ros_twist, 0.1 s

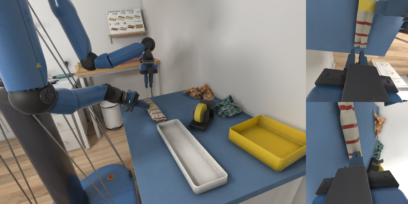R 387 30 41, 83 11 -55, 54 7 84, 2. L 432 158 106, -10 0 -100, -99 -3 10, 16. Base. Camera 275 -688 397, 18 89 -42, 97 -24 -10

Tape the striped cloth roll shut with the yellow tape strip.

right_twist: {linear: {x: 0.000, y: 0.000, z: 0.000}, angular: {x: 0.00, y: 0.00, z: 0.00}}
right_gripper: {position: 0.000}
left_twist: {linear: {x: 0.002, y: -0.156, z: -0.016}, angular: {x: -0.02, y: 0.06, z: 0.04}}
left_gripper: {position: 0.016}
cmd_vel: {linear: {x: 0.000, y: 0.000}, angular: {z: 0.00}}
